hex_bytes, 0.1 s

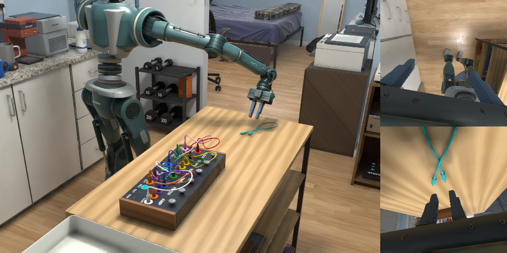R 300 735 1781, -34 79 -51, 83 0 -56, 23. L -341 355 2456, 0 100 0, 74 0 -67, 110. Base. Camera 1621, 0 41 91, 100 -1 0

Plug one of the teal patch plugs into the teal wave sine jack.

83581B8C0800800800CB3800800800800800800000800800800
